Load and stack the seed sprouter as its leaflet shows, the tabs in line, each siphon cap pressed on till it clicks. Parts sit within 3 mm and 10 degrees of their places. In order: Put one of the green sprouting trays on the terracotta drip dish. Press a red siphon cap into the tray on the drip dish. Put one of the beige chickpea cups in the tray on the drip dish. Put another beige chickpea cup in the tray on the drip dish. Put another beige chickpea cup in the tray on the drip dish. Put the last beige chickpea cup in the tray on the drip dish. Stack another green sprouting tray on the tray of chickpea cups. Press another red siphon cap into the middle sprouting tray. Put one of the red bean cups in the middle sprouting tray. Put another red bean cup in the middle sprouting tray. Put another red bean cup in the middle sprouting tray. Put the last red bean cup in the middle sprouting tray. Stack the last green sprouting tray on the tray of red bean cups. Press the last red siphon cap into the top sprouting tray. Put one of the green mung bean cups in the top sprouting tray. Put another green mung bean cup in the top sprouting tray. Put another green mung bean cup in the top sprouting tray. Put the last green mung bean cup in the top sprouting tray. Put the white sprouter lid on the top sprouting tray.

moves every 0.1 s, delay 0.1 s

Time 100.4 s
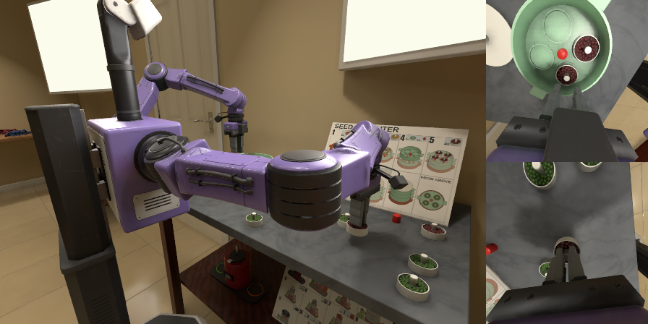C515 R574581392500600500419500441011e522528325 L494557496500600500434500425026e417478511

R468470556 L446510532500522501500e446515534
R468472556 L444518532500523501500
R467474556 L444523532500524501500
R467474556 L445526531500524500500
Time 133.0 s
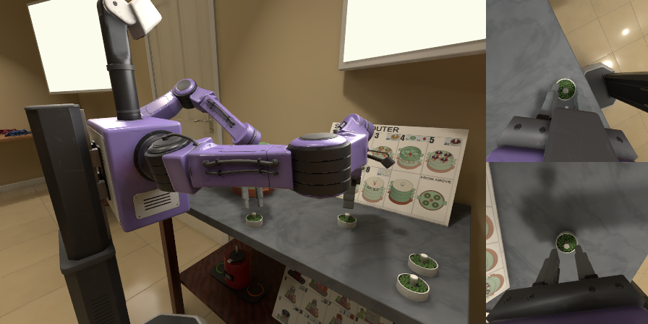C515 R578580412500600500460500409032e532526342 L508584418506593463402500483032e450496491

L500518500
L500510500
L500505500
hold
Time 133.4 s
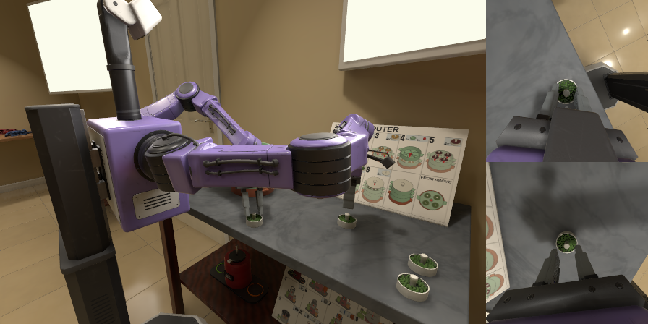C515 R578580412500600500460500409032e532526342 L509589418506593463401500483032e452499490

hold
hold
L499500500500500500468
Le500503503
hold
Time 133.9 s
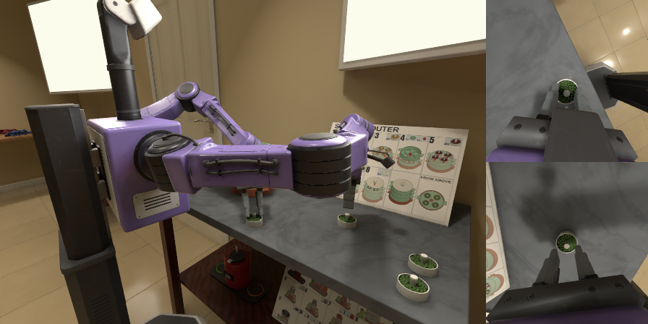C515 R578580412500600500460500409032e532526342 L508590418506593463402500483030e452499490

hold
hold
hold
L500498500
L500489500
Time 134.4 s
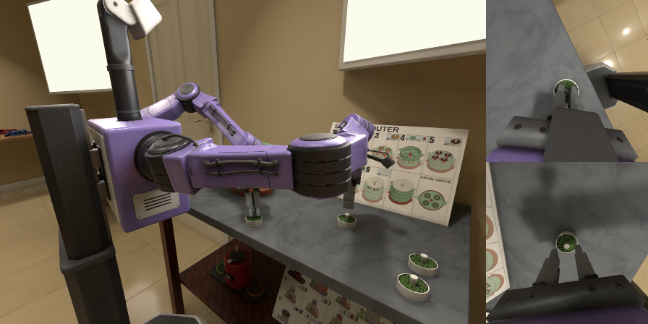C515 R578580412500600500460500409032e532526342 L508590418506593463401500483011e452500491

L500478501
L500461503
L499447505
L499436509
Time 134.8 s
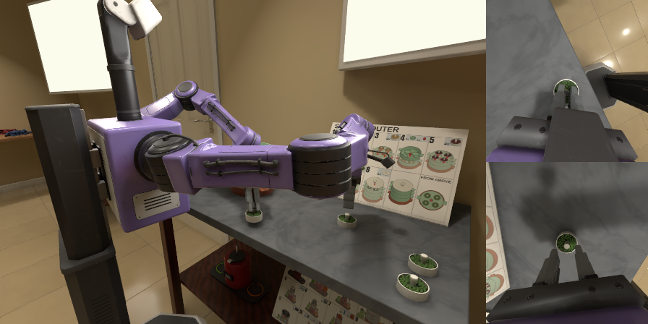C515 R578580412500600500460500409032e532526342 L508584418507593463402500483011e451497492

L497432514
L496432521
L495434529
L494439538e473486524
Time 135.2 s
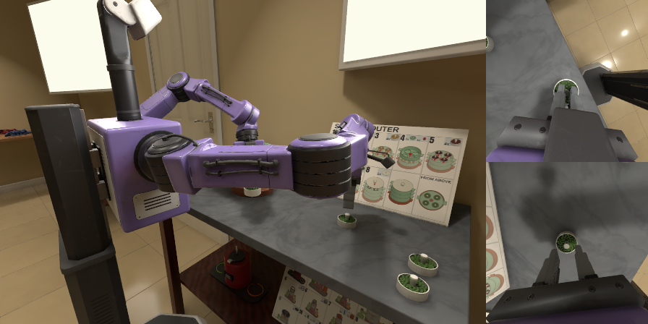C515 R578580412500600500460500409032e532526342 L508562422507593463402500482011e443489495

L493446547
L492455555
L491465562
L490474567
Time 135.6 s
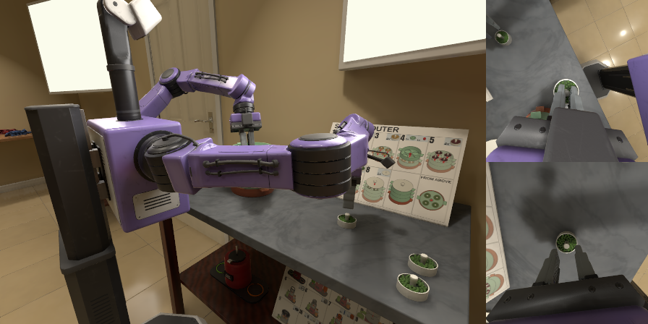C515 R578580412500600500460500409032e532526342 L506544436507593463402500482011e434484504

L490482570
L490489572
L490493573e473512530
L490497574e474514529
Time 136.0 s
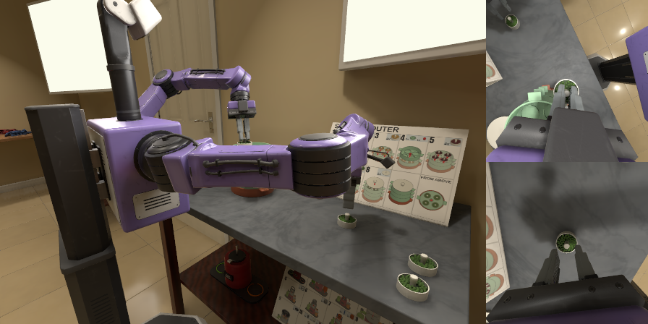C515 R578580412500600500460500409032e532526342 L503536458507592463402500483011e423485515

L490500573e476515526
L490505567e479515522
L491510559
L494514543
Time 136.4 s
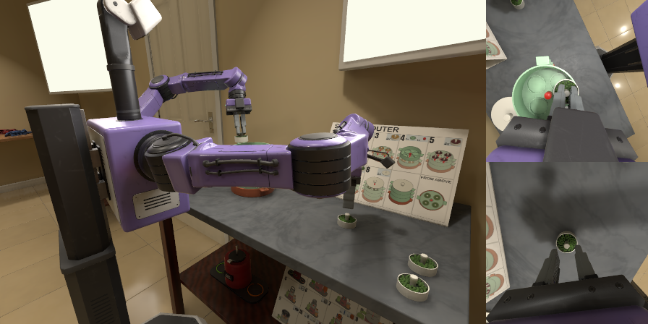C515 R578580412500600500460500409032e532526342 L500536481507592462402500483011e415490524

L496516528
L498513514
hold
hold
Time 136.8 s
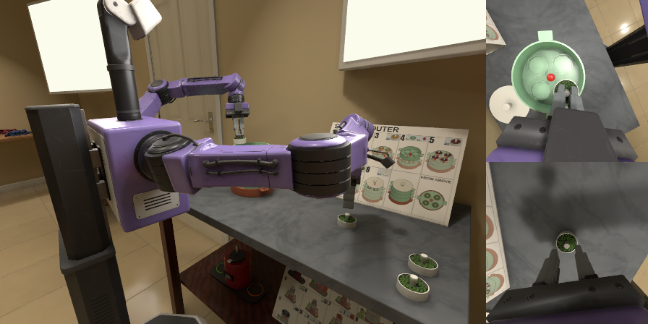C515 R578580412500600500460500409032e532526342 L498540493506593463402500483011e412493527

hold
hold
R500506500 L500507500
R501513500 L500515500
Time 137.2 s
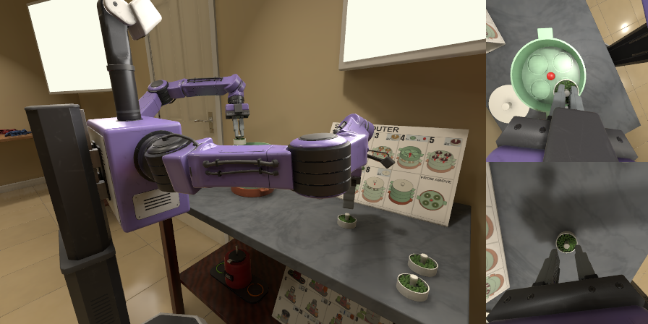C515 R578580412500600500460500409032e532526342 L498541493506593463402500483011e412493527

R501521500 L500524501
R501524500 L500528501
R501522500 L500526501
R500518500 L499521500
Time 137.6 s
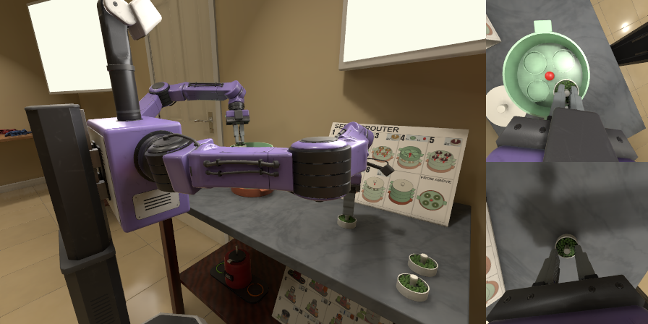C515 R578587412500600500460500409032e532527342 L498548493506593463402500483011e412495529

L499515500
L499511500
L500507500
R500501500 L500505500
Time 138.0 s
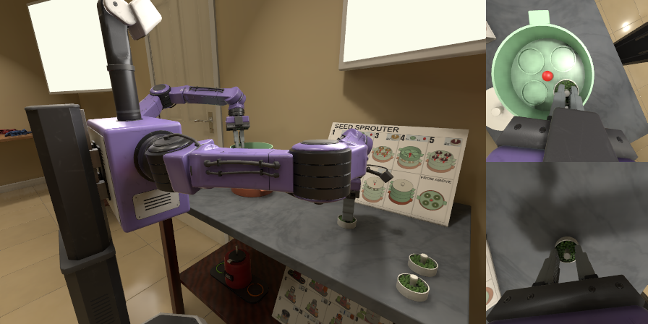C515 R578590412500600500460500409032e532528342 L498554493506593463401500483011e413497530

hold
hold
hold
hold
R500499500500500500468 L500500500500500500515
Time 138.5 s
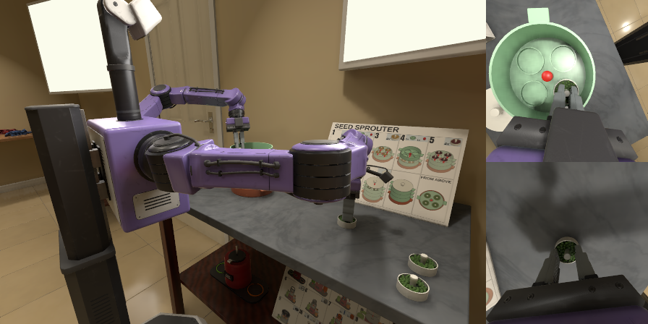C515 R578590412500600500460500409032e532528342 L498555493506593463402500483011e413498530

hold
hold
hold
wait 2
R499495501 L500495500
